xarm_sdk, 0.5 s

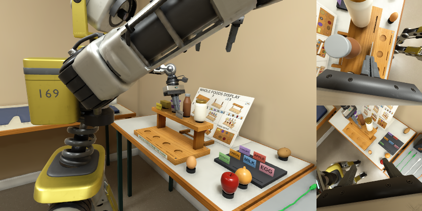R 363 -51 498, 13 48 -87, 97 -26 0, 76. L 402 373 205, 13 -34 -93, -94 -34 0, 1. Base. Camera 88 -593 462, 21 95 -24, 98 -21 3
right.set_servo_cartesian([363.0, -50.7, 498.3, -179.9, -30.1, 74.8])
right.set_gripper_position(590)
left.set_servo_cartesian([402.2, 373.1, 205.0, -179.8, -21.1, -70.1])
left.set_gripper_position(9)
base.move(0.0, 0.0, 0.0)

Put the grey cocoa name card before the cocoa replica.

right.set_servo_cartesian([363.1, -50.7, 498.3, -179.9, -30.1, 74.8])
left.set_servo_cartesian([402.0, 373.9, 195.9, -179.7, -26.1, -69.7])
left.set_gripper_position(1)
base.move(-0.3, 0.0, 0.0)
